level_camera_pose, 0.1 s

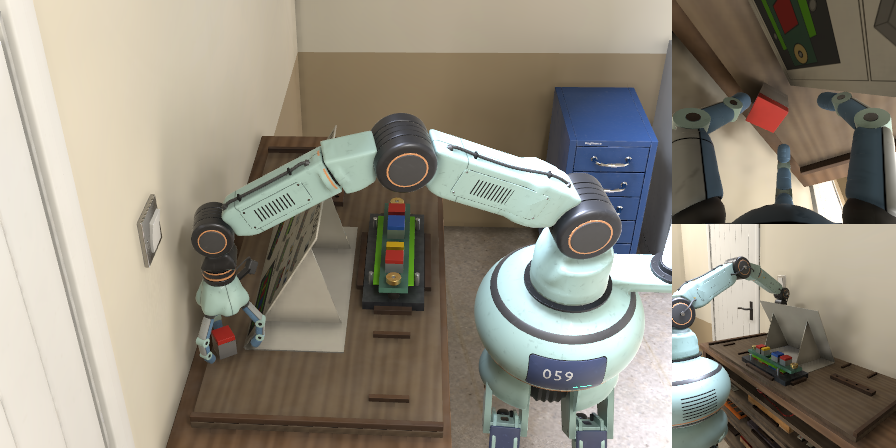R -235 1105 1249, 0 100 0, 47 0 -88, 84, tips 0 -50 146, 44 25 146, -44 25 146. Base. Camera 1165, -2 56 83, 100 3 0
R441776562500600500547500412084t500500500i500500500m500500500 B500500500

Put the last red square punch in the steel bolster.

R441777562500600500547500412085
